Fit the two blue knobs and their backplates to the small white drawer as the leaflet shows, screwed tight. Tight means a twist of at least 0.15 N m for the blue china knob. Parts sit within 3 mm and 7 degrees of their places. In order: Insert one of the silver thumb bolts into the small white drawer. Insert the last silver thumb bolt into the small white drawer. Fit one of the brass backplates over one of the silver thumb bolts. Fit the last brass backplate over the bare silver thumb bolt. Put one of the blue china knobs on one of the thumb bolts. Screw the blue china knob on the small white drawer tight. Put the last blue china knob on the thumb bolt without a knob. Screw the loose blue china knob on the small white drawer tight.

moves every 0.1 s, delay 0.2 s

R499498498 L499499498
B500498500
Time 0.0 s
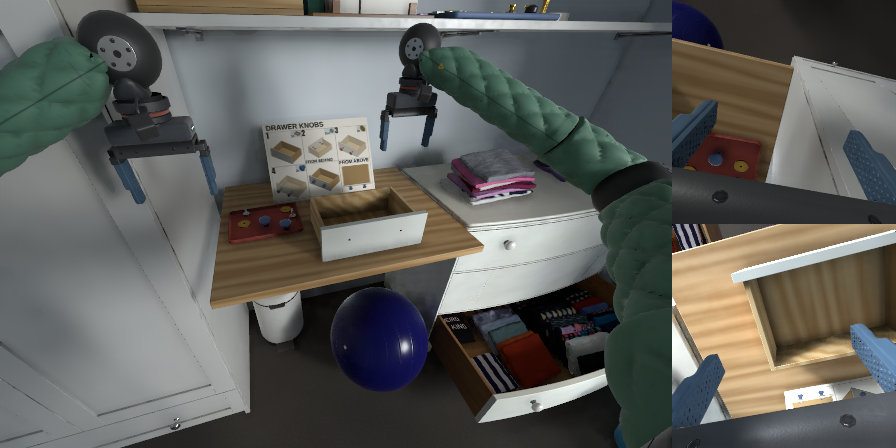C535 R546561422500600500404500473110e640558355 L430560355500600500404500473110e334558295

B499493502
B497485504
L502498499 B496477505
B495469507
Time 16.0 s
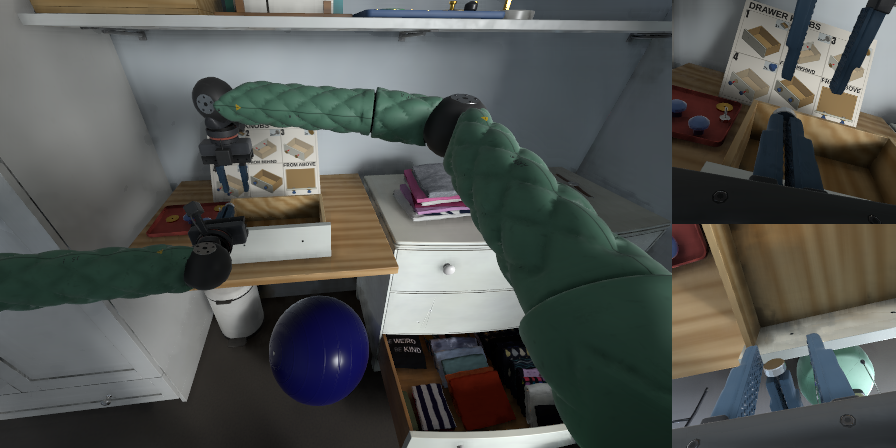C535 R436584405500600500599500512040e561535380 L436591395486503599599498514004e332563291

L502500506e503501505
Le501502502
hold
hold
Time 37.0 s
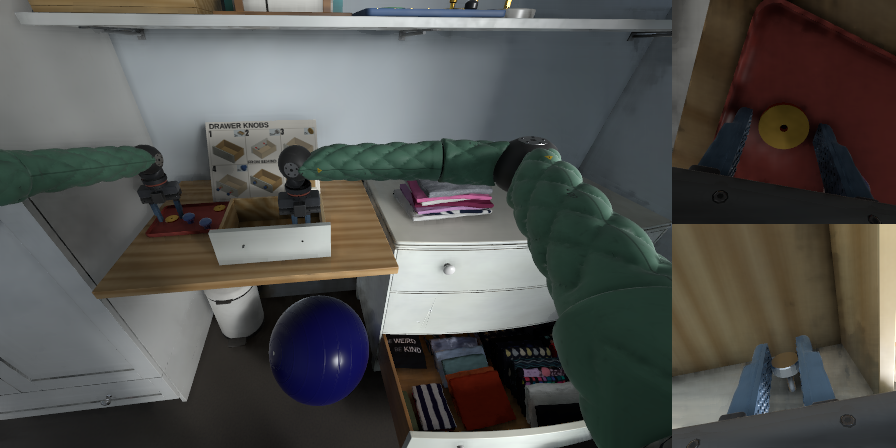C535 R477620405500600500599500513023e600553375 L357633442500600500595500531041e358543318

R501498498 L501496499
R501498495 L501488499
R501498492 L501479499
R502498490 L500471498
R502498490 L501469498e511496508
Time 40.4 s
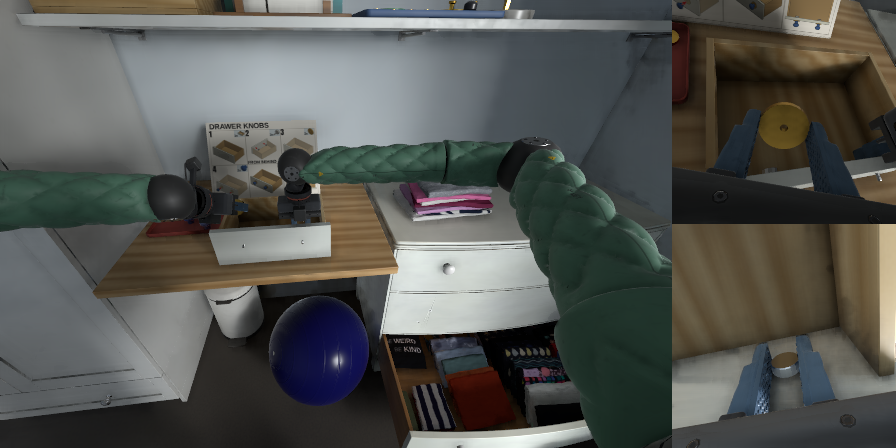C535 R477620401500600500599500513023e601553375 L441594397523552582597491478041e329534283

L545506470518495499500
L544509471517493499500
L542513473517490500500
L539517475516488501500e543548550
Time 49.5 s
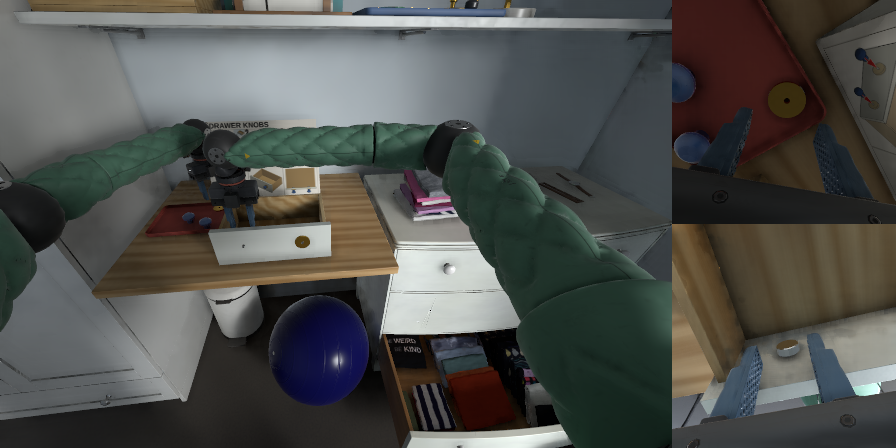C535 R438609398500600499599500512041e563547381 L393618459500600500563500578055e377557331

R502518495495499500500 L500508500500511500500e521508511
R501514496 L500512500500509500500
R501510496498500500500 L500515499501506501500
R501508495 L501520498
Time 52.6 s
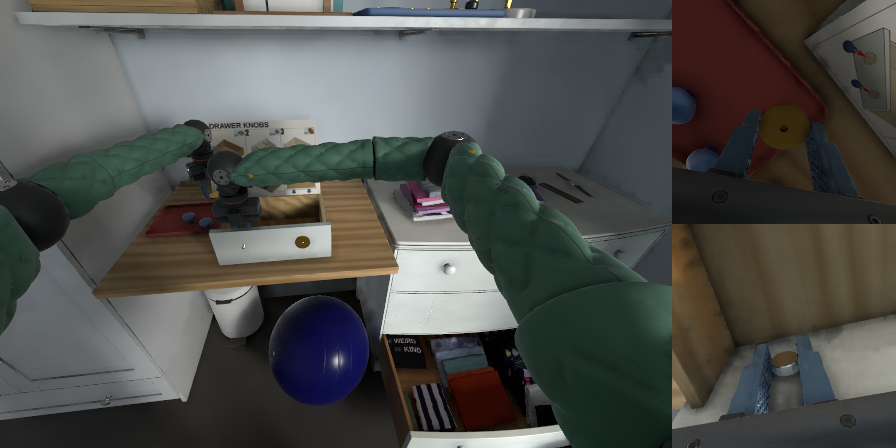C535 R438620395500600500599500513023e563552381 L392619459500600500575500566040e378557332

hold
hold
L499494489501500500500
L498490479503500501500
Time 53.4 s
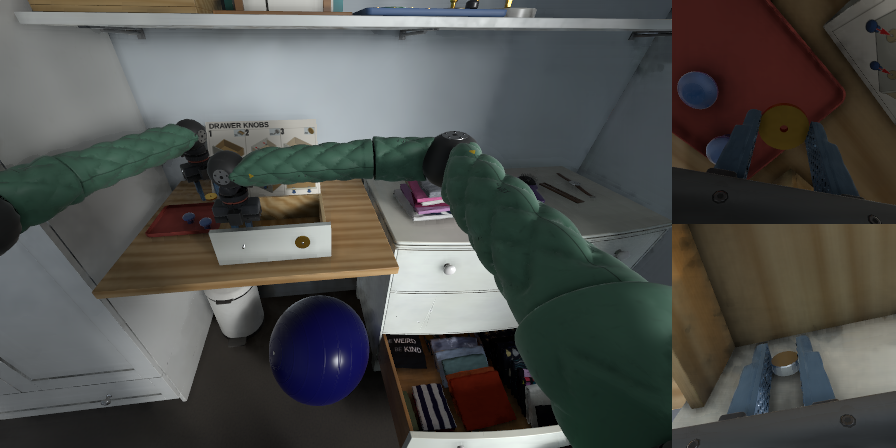C535 R438620395500600500599500513023e564552381 L392615448498600509576496565040e359554319

L499488452517504505500e453501453
L501489450518504506500e458500453
L502489451518504507500e464500455
L503490450518504508500e468502456
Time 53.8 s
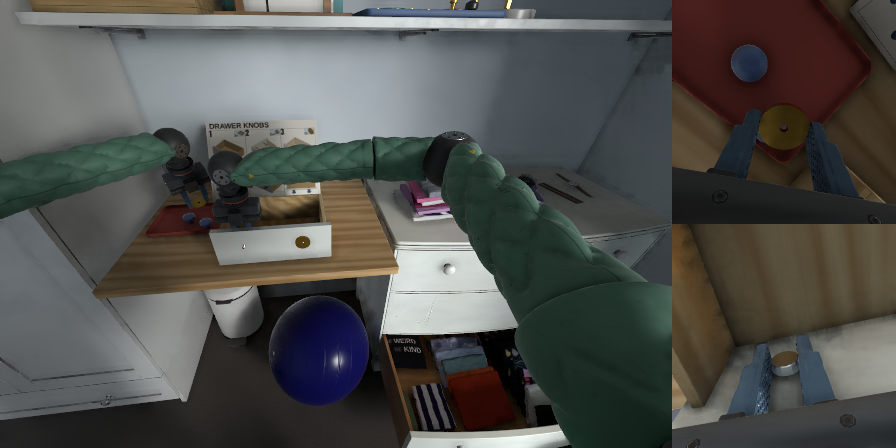C535 R438620395500600501599500513023e564552381 L391611430492594533579486559040e338551298

L505490452516504508500
L506493450517505509500
L508493453516505510500
L510493453516505510500
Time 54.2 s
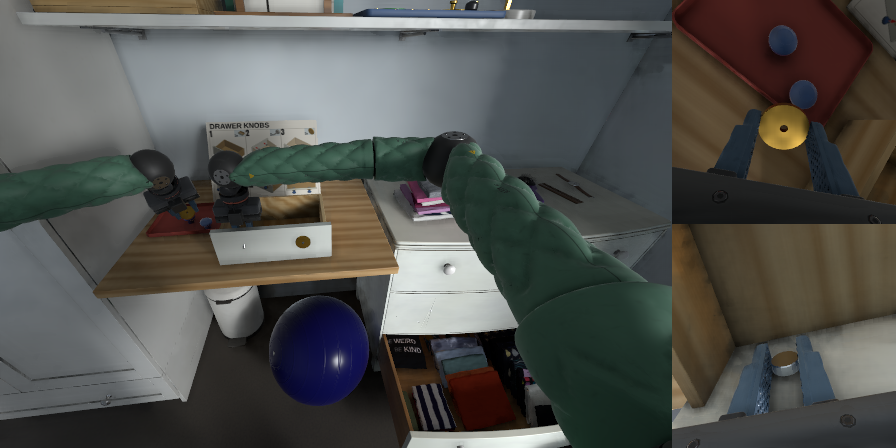C535 R438620396500600500599500513023e564552382 L392607410484581556584482550040e325551279

L513494453516504510500
L516495454516505510500
L520497456516505511500e491512480
Re495506501 L523499458517505511500e494514486
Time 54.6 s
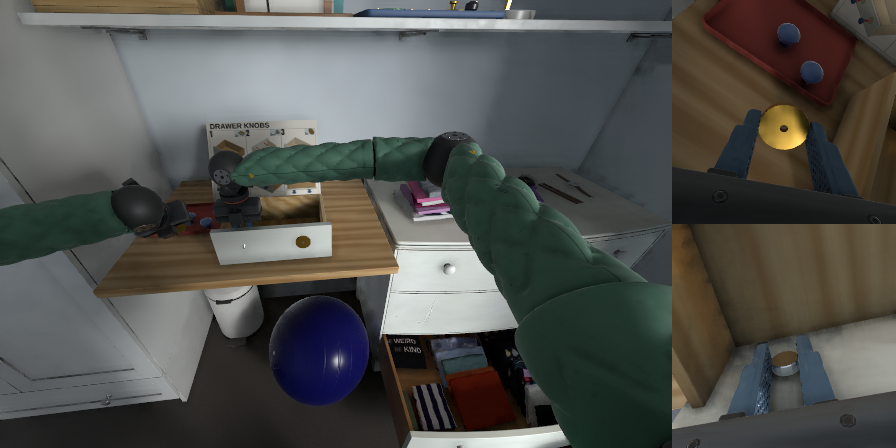C535 R438620396500600500599500513023e564553382 L397605391478564574590484541040e318555265

Re494506500 L527501462516505510500e498517493
L532503465516506510500e502522501
L537507470516506510500e505524511
L542508476517506510500
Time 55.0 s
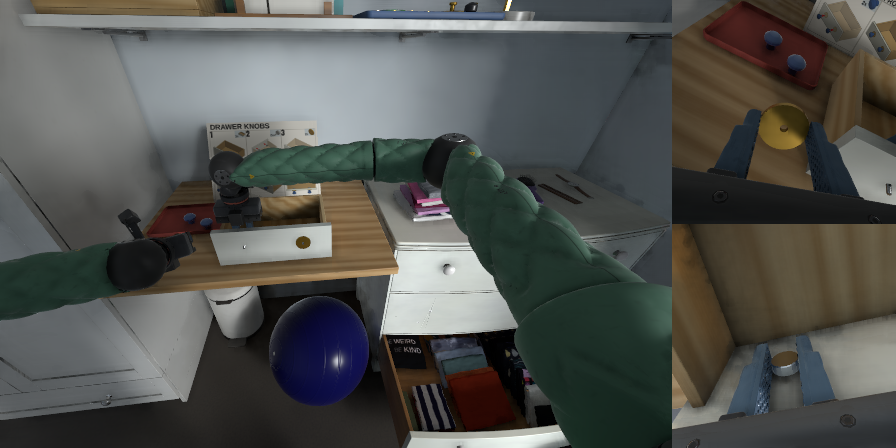C535 R438620396500600500599500513023e564553382 L407606375476542588595489530040e316561260

L545511484517506509500
L547512492517507509500
L545512499516507507500
L541512504514506506500e521526534
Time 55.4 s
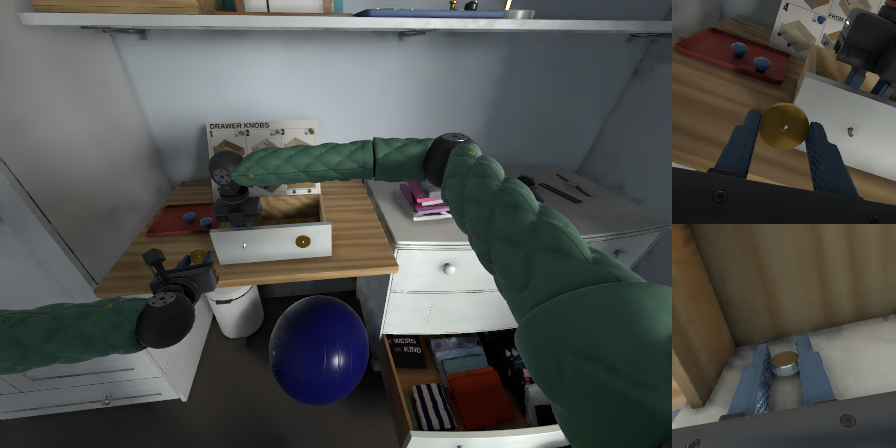C535 R438620396500600500599500513023e564553382 L424610368481517597598496520040e321573271

L534510507511505504500e521519531
L526508507506503503500
L518506506
L511504504501501501500
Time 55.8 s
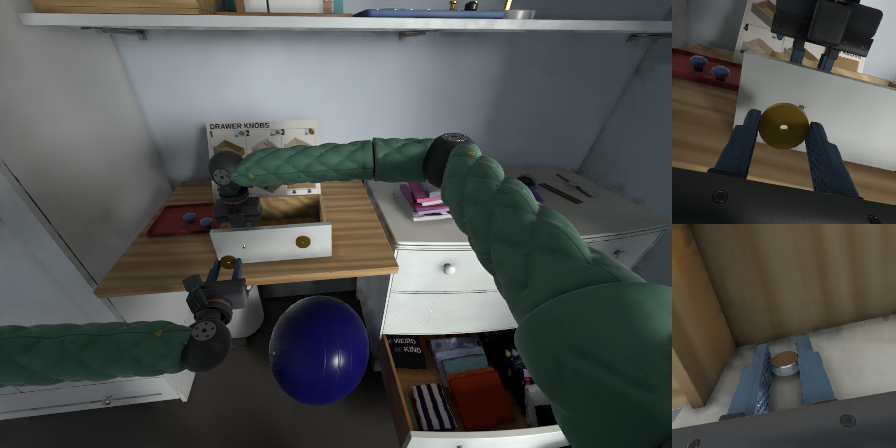C535 R438620396500600500599500513023e564553382 L438615370487501599599499513040e329581283

L506501502
hold
hold
hold
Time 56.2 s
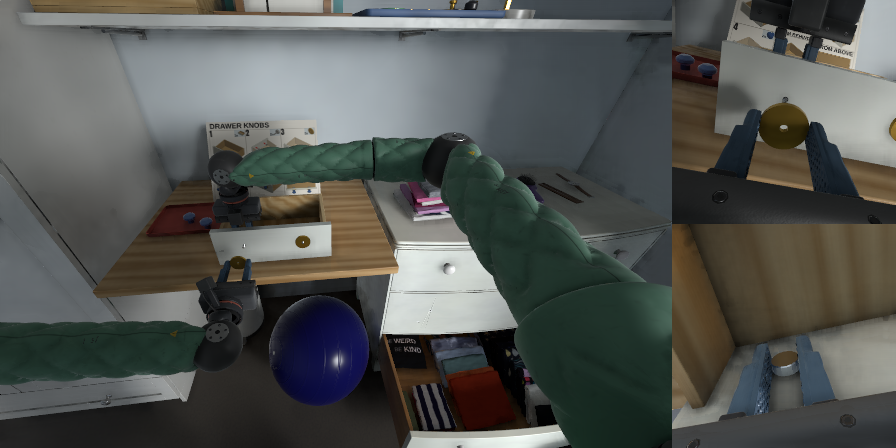C535 R438620396500600500599500513023e563553382 L441617372488500599599500512040e331583286

hold
hold
L501499500
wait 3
L501499508
L500499517
L499499523
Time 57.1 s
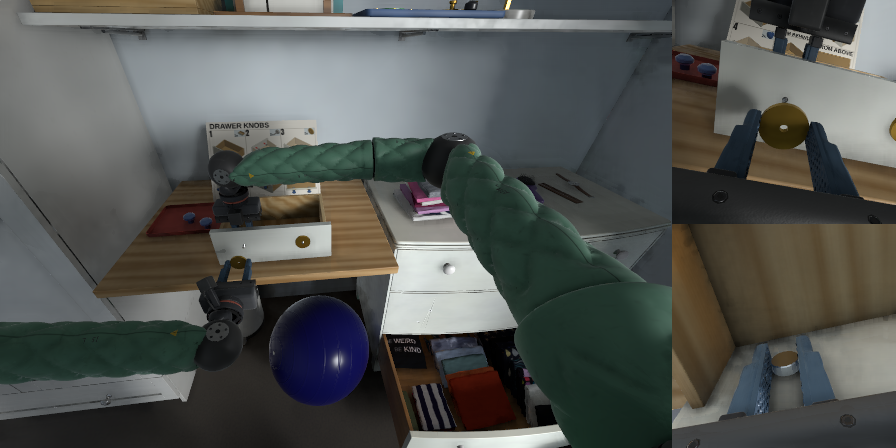C535 R438620396500600500599500513023e563553382 L441617373488500599599500512040e331583286

L499499524e505495509
L499499521
L500499515500500499500
L500499510
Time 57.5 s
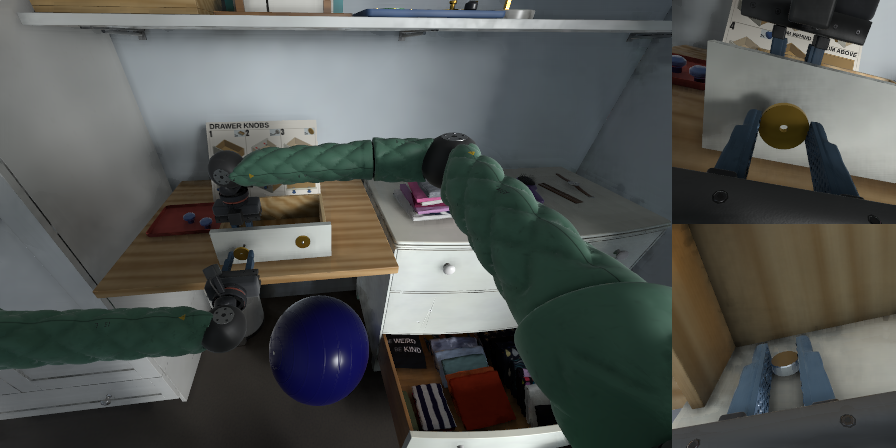C535 R438620396500600500599500513023e563553382 L440617383488500599599500512040e333581289

L500498508500500500500
L500498507
L501498506
L501499505
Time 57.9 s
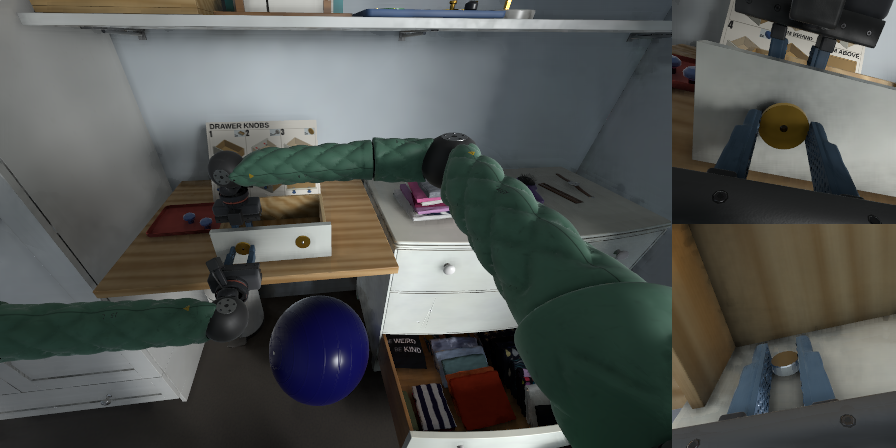C535 R438620396500600500599500513023e563553382 L439617387488500599599499512040e334581290

L500499505
hold
L501498501
hold
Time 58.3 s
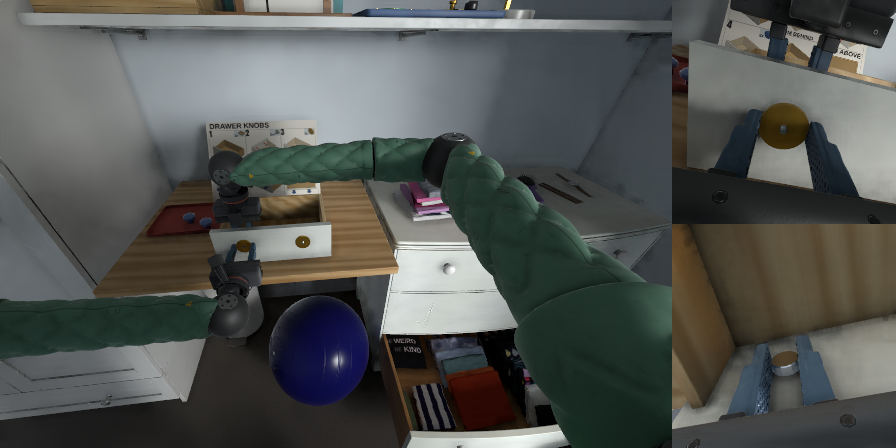C535 R438620396500600500599500513023e563553382 L439617389488500599599499512040e334581290

hold
L501498500500500500516
hold
hold
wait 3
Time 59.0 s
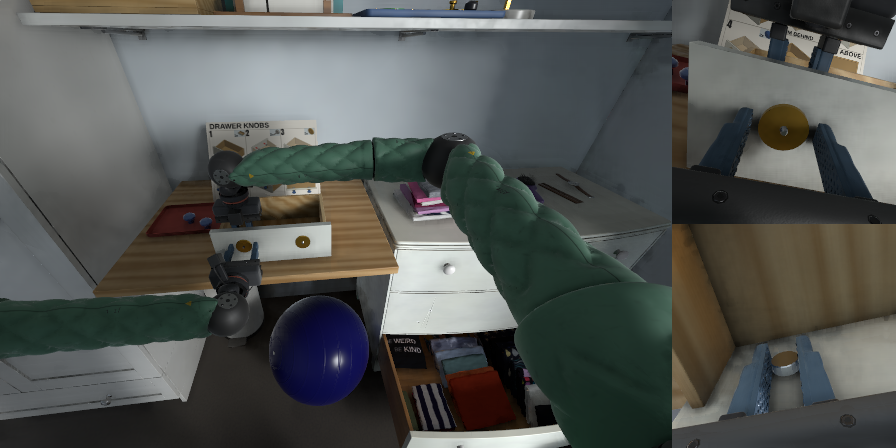C535 R438620396500600500599500513023e563553382 L439617389488500599599499512056e334581290

L502498494
L503498484
L499495474498499500500e494497492
L490487468493498500500
R501498499 L482480471488496499500
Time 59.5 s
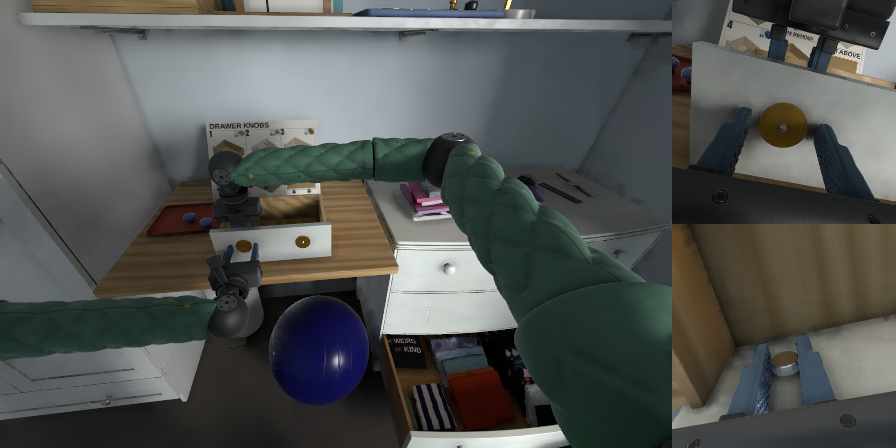C535 R438620396500600500599500513023e563553382 L439617385488501599599499512056e333581288

L476477478485495498500
L474478487482495497500
L472478493481495496500
L470477498481495495500e485465477
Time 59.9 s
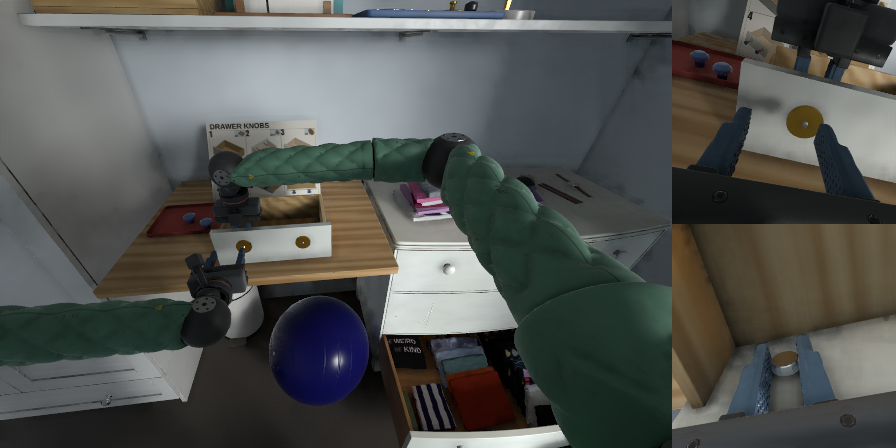C535 R438620396500600501599500513023e564553382 L431610375483518597598500518056e325571279

L470478501482496495500
L470479507482496495500
L470481512481497494500
L471484518481497493500
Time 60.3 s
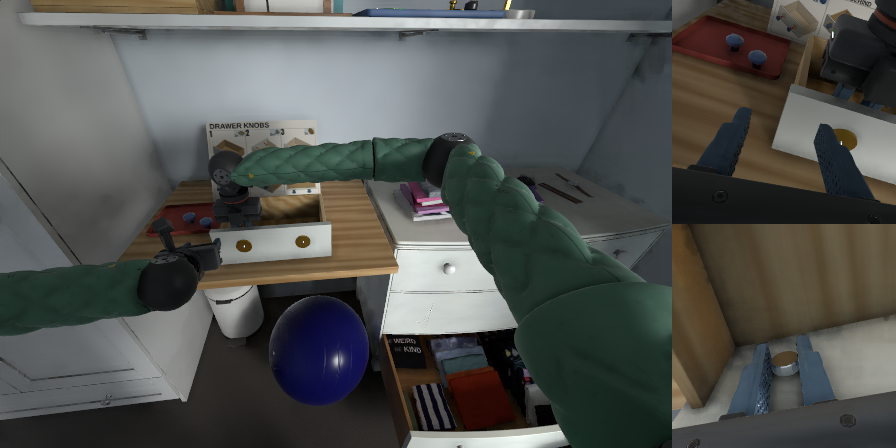C535 R438619396500600500599500513023e564553382 L419602375479543588597499524056e319557269

L473488522482497493500
L475491527481497493500
L478494531481498493500e507483514
L482498533482498493500
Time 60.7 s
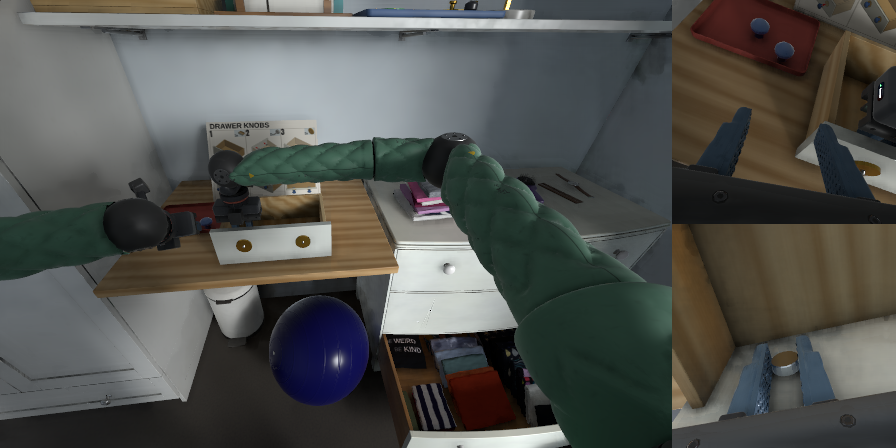C535 R438620396500600500599500513023e564553382 L406596383481566572596497529056e319548266

L484500535482498493500
L487505536482499493500
L489508538482499493500
L491511537482498494500
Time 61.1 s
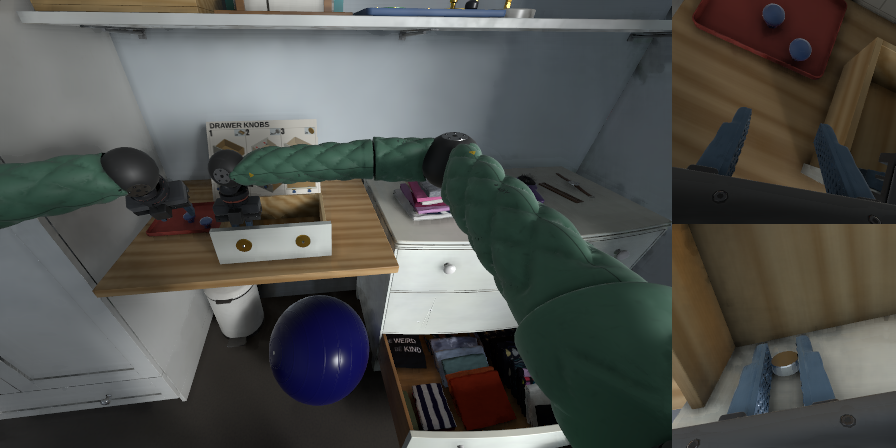C535 R438619396500600500599500513023e564553382 L398596397487585552595495532056e323543275

L493512538482498494500
L495515538482499495500e532506549
L497519538482500496500e537510552
L499520534483500497500e539512550
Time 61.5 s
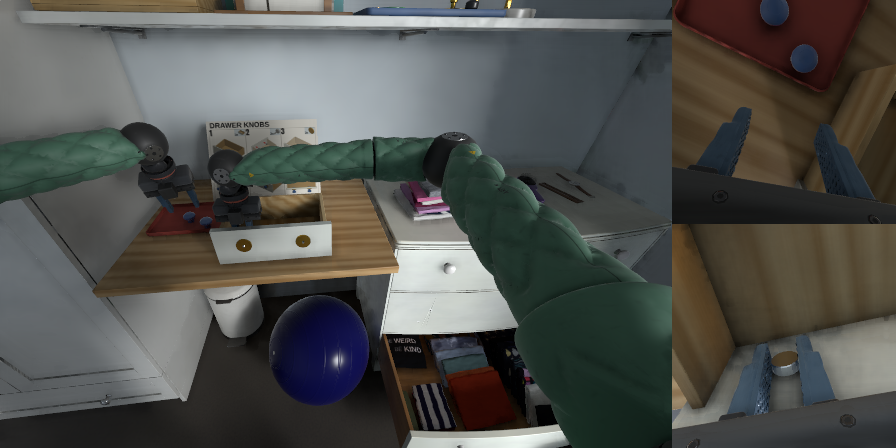C535 R438619396500600500599500513023e564553382 L394601413495596527593495536056e333544292

L500522529485499497500e540515548
L500520522489499498500
L500517515494500499500
L500512508497500500500
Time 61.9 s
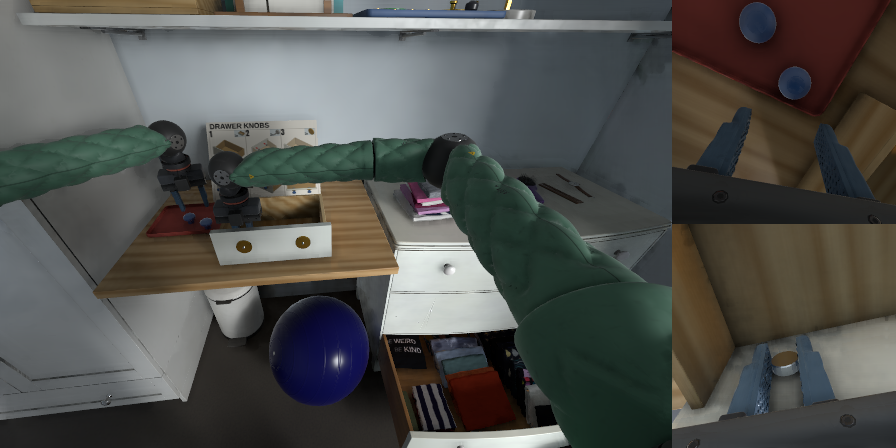C535 R438620395500600500599500513023e564553381 L393611426500600504593498537056e346549307

L501507503
L502503500
hold
hold
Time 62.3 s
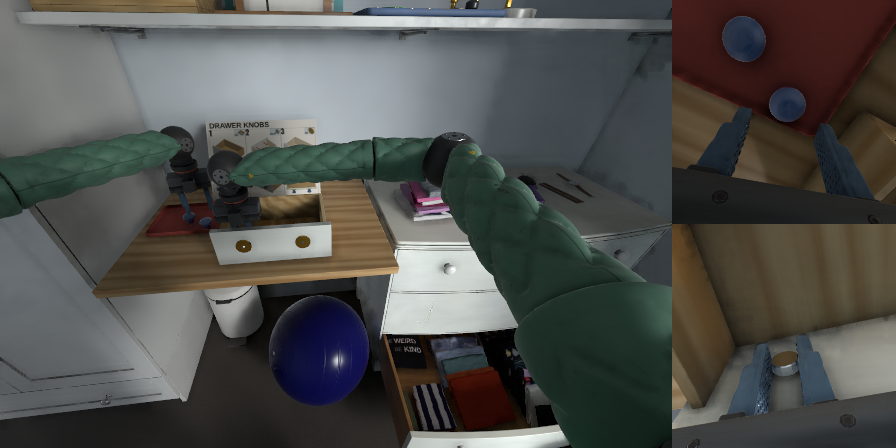C535 R438620395500600501599500513023e564553381 L393616430501600500593499537056e349551310

hold
hold
L502507500
L502516500
L502522500500500501500
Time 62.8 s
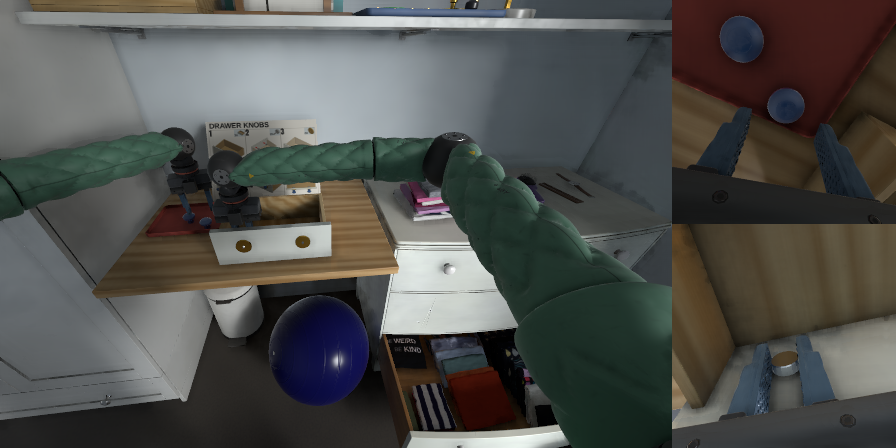C535 R438620395500600500599500513023e564553381 L393618430501600500593499537056e349552310

L501522500e509515509
L502519500e510512510
L501513500
L502506499
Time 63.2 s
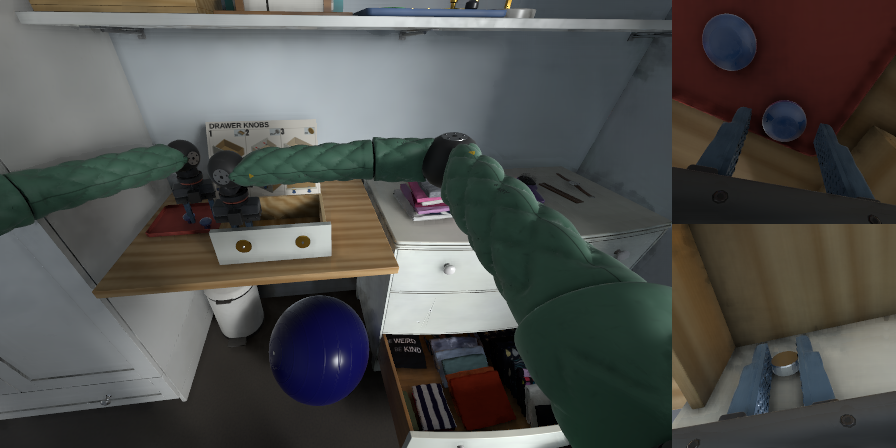C535 R438620395500600500599500513023e564553381 L393627430500600500593500537056e350555311

L501501499
hold
hold
L501498499500500500473
hold
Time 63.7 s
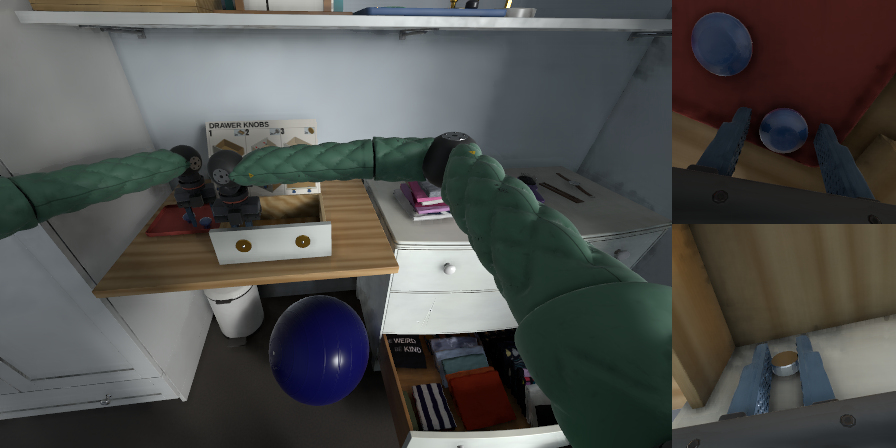C535 R438619395500600500599500513023e564553381 L393629430500600500593500537056e350556311

hold
hold
L501497499
L501490499
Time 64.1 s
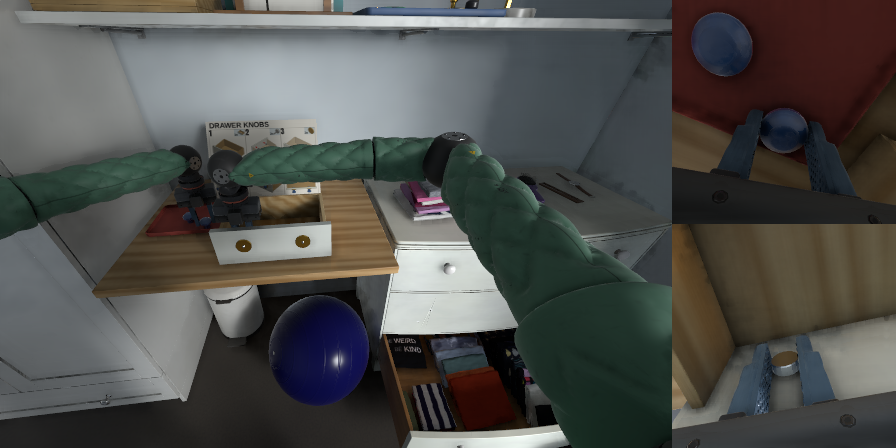C535 R438619395500600500599500513023e564553381 L393629430500600500593500537037e350556311

L501481499
L502474499
L502473499
L501478499
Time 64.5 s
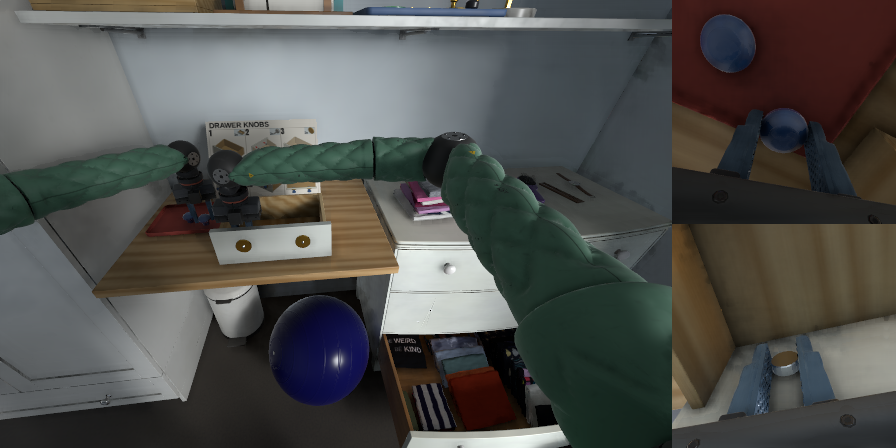C535 R438619395500600500599500513023e564553381 L393623430500600500593500537037e349554311

L501485500
L501491499
hold
L501498499
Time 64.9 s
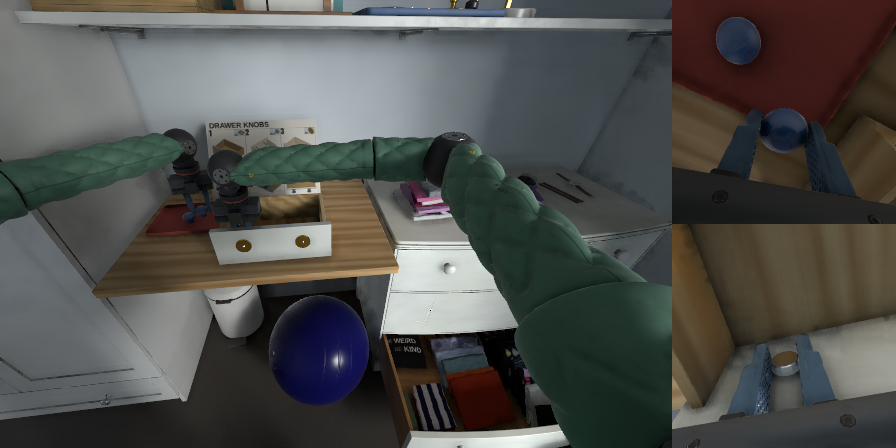C535 R438619395500600500599500513023e564553381 L393617430500600500593500537037e349551311

hold
L501498498
L500494490502500501500e498498497
L498491479504500501500
L496489465509499501500
L495492455514498502500
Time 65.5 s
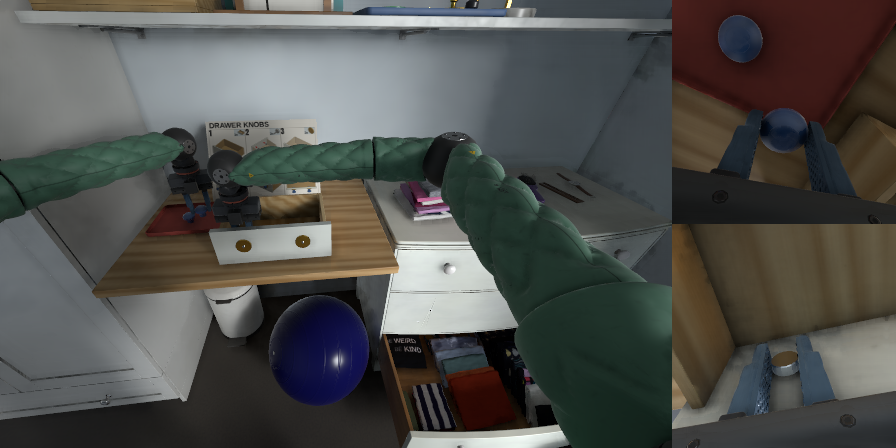C535 R438619395500600500599500513023e564552381 L393616428499600502593500537037e346549307

L497492450518498504500
L501493452519499505500e466501452
L504495454519500506500e471502455
L506496456519500506500e476504459
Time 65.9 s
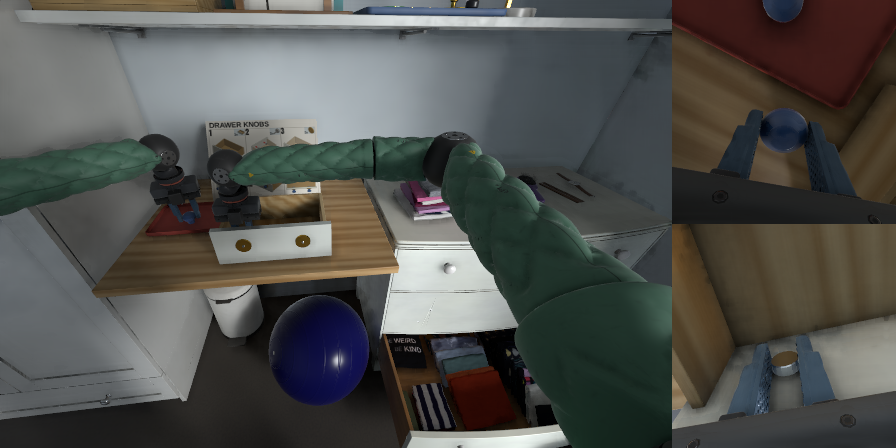C535 R438619395500600501599500513023e564552381 L392613411494597522592496539037e329548286

L509498457519500507500
L512498460518501507500
L516499462518501508500
L519499465518501508500
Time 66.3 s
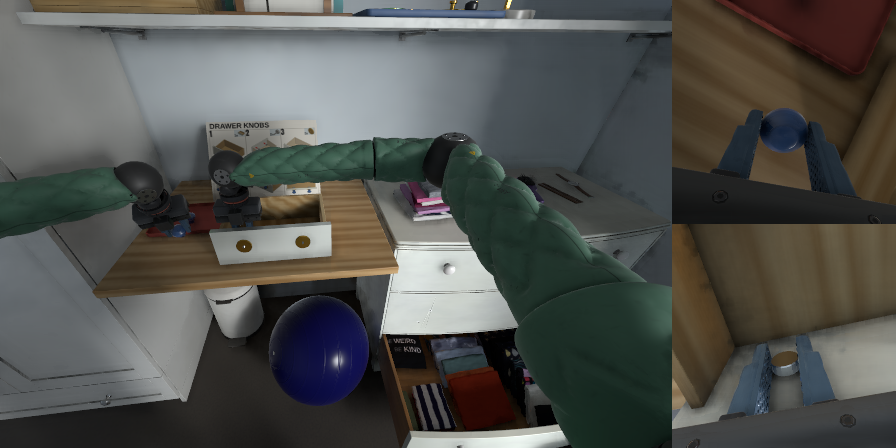C535 R438620396500600500599500513023e564553382 L394612393486587548593494537037e320550269

L522499469519502508500
L525501472519503508500
L528501476518503508500
Re494504501 L530502479518503508500e504518510
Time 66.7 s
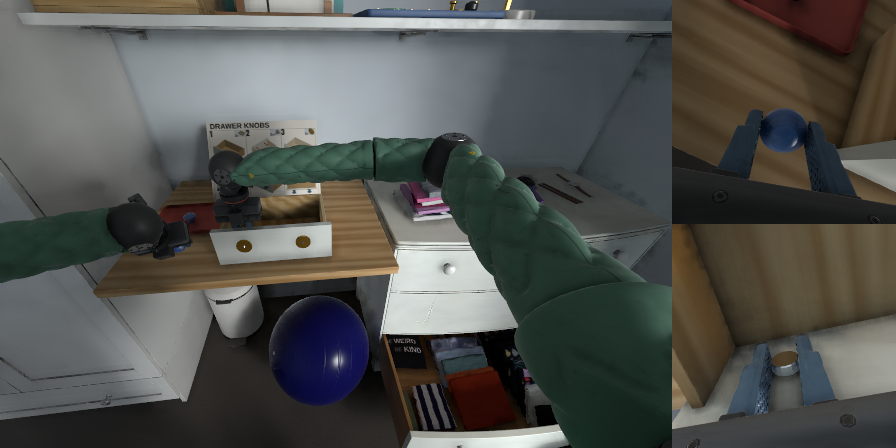C535 R438620396500600500599500513023e564553382 L401612380479569569594495533037e317556263

L533501485519504507500
L533501489519504507500
L535503491519505507500
L534502494519505506500
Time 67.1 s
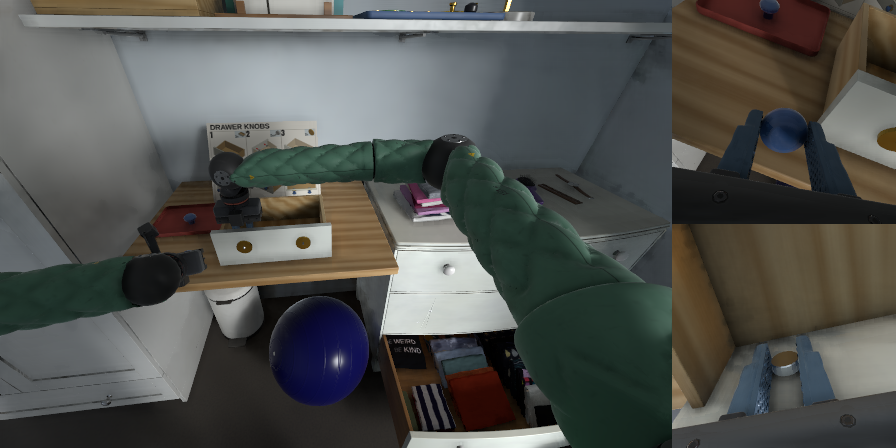C535 R438621396500600500599500513023e564554382 L413615372477547585596497528037e319565268

L535502497519506505500e515525525
Re496502500 L534501499519506505500
L531501501517506505500
L528501502514506504500
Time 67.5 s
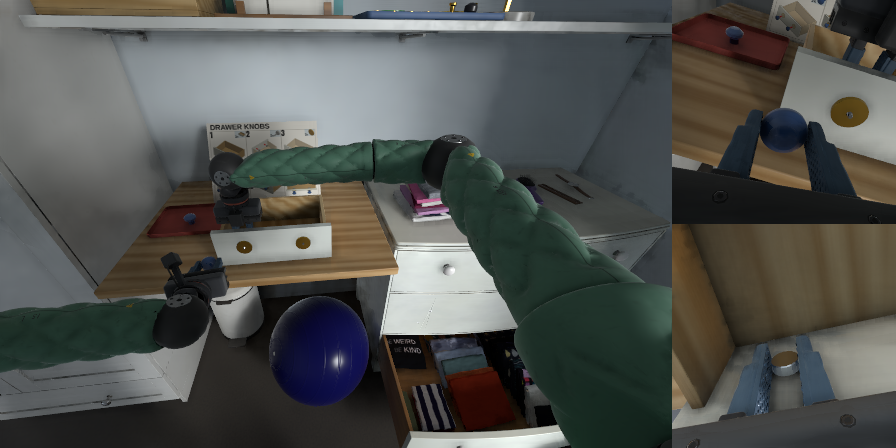C535 R438620396500600500599500513023e564553382 L427615370481521596598498520037e325574277

L525501503511505502500
L521502503507503501500
L516501502
L510501501
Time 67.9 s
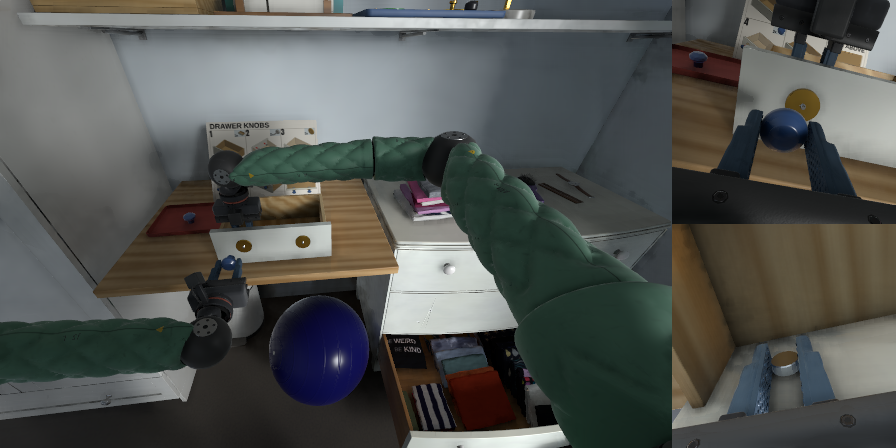C535 R438620396500600500599500513023e563552382 L438616371487502599599500513037e330581284

L505500500501500500500
L502499500
hold
hold
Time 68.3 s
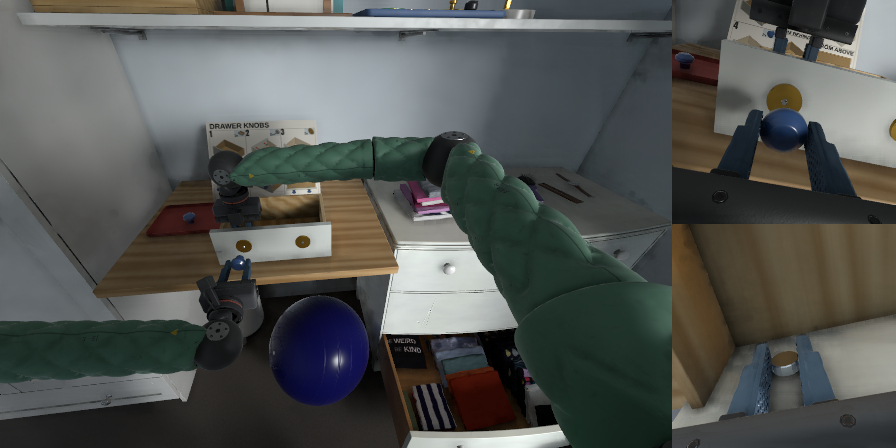C535 R438620396500600500599500513023e563552382 L441617372488500599599499512037e331583286

hold
L500499507500500501500
L499500515e502494506
L499500520
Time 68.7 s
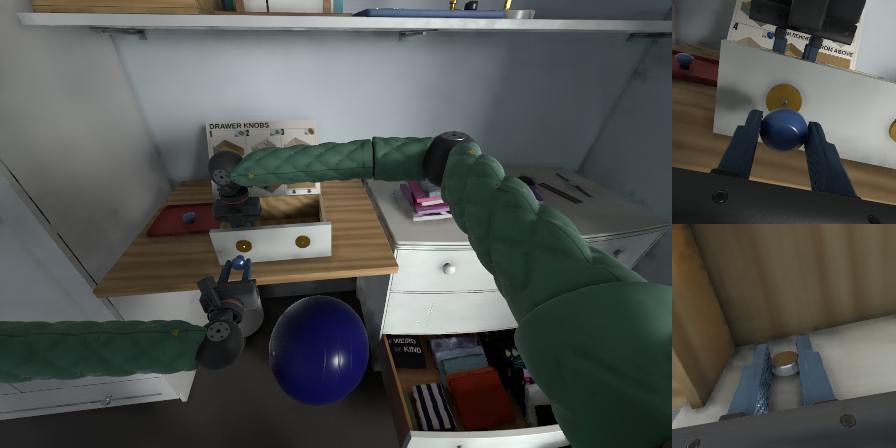C535 R438620396500600500599500513023e563552382 L441617373488500599599500512037e332583286

L500499519
L500498515
L500498510
L500498507
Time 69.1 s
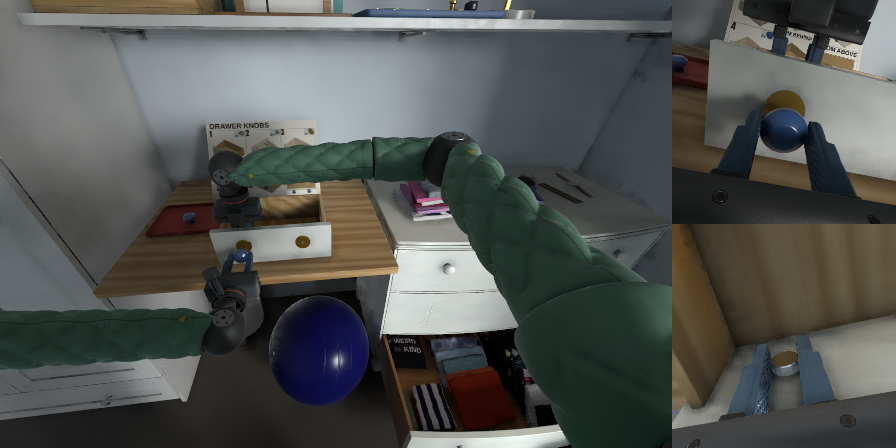C535 R438620396500600500599500513023e563552382 L440617381488500599599500512037e333581289

L501498505
L501498503
hold
hold
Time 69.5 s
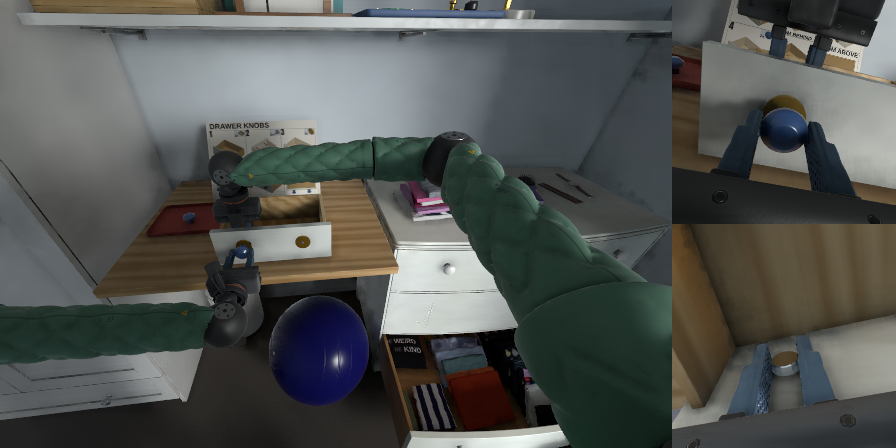C535 R438620396500600501599500513023e563552382 L440617383488500599599500512037e333581289

hold
L501498500497500521500e503482510
L501498500495500541500
L501498500494500552500e510457523
L501499500493500553500
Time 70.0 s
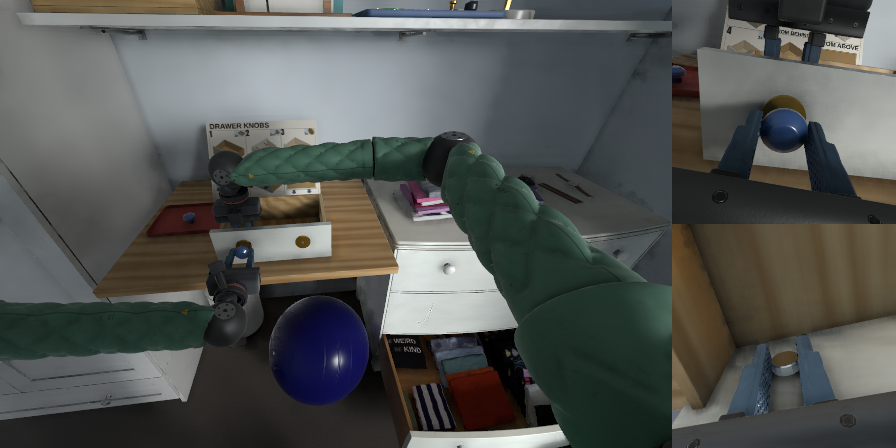C535 R438620396500600501599500513023e564552382 L440617383488500599596526511037e334574292

L501498500493500553500e516455524
L501498500494500553500
L501498500494500553500e524450527
L501498500493500553500
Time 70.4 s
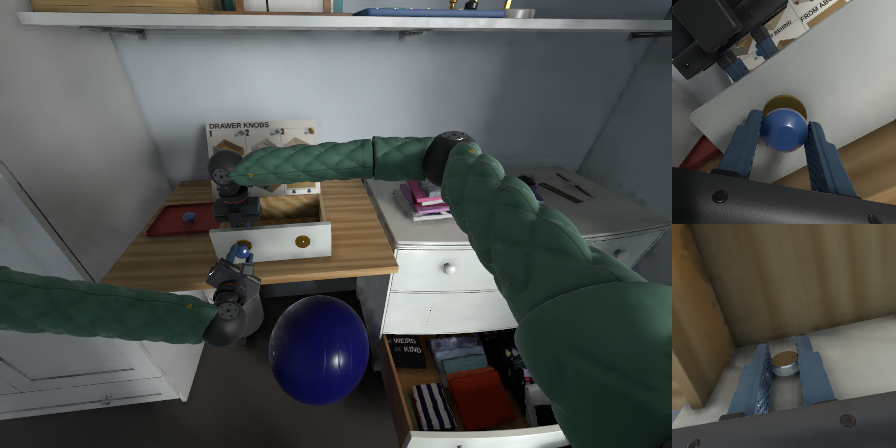C535 R438620396500600500599500513023e563552382 L440617383488500599552585506037e340556301

L501498500493500553500
L501498500494500552500e537451527
L501498500494500552500
L501498500494500549500
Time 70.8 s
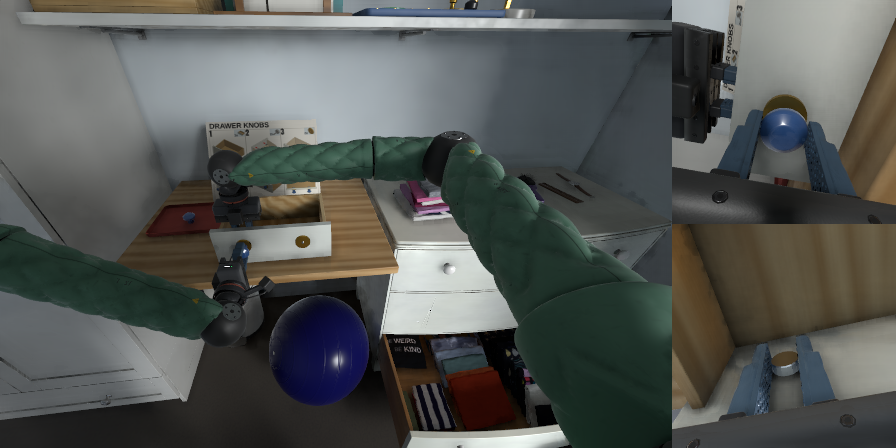C535 R438620396500600500599500513023e563552382 L440617383489500599481598498037e352535312

L501498498496500533500
L501498496
hold
hold
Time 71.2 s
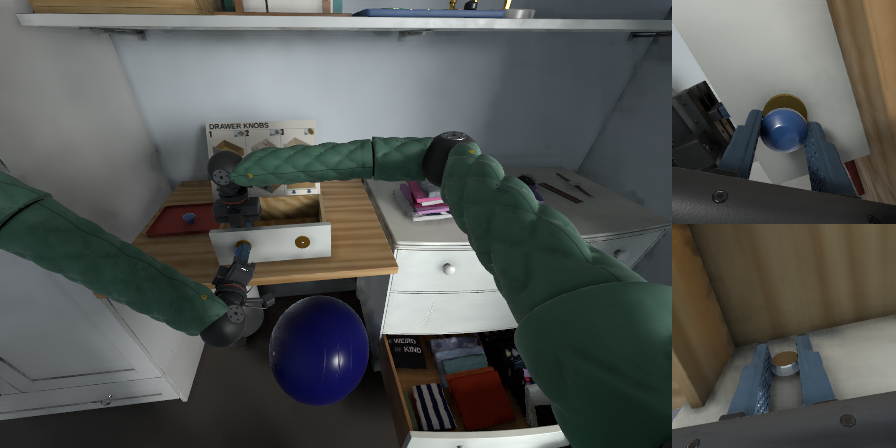C535 R438620395500600500599500513023e563552381 L439617383488500599439579493037e364522318

hold
hold
L502498497500500501515
L502498497500500501509
hold
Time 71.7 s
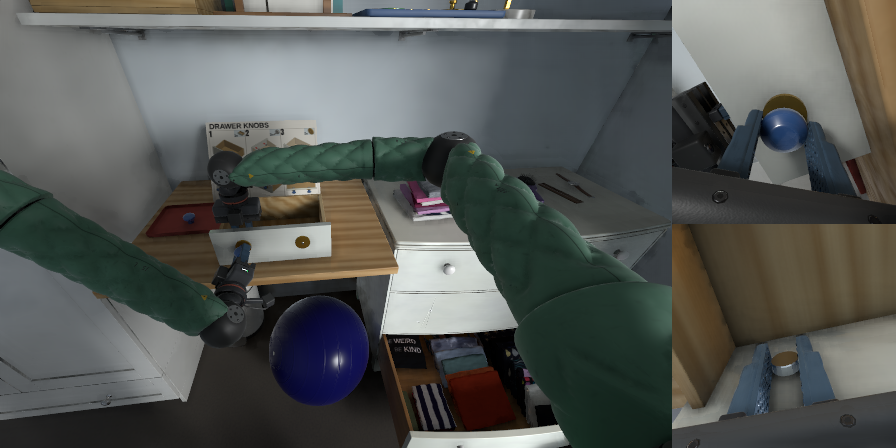C535 R438620395500600500599500513023e563552381 L439617383488501599439579493037e364522318

hold
hold
hold
hold
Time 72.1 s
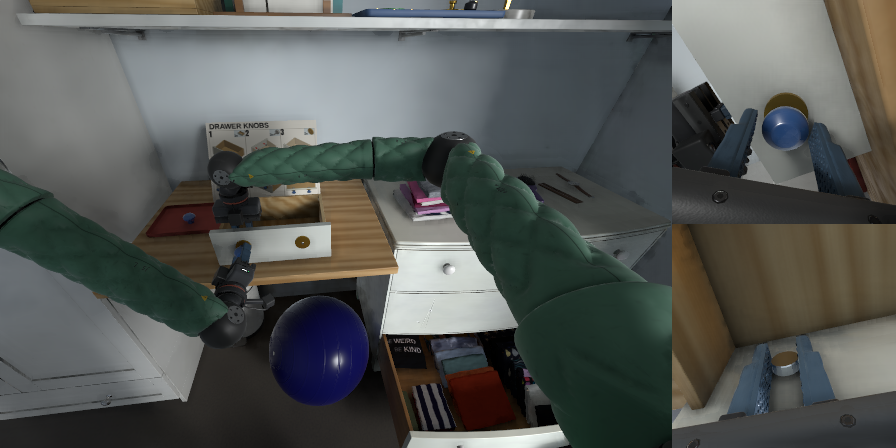C535 R438620396500600501599500513023e563552382 L440617382488501599439579492046e364522318

L500499501
L500499503501500496500
L501499502503500477500
L501499500505500456500
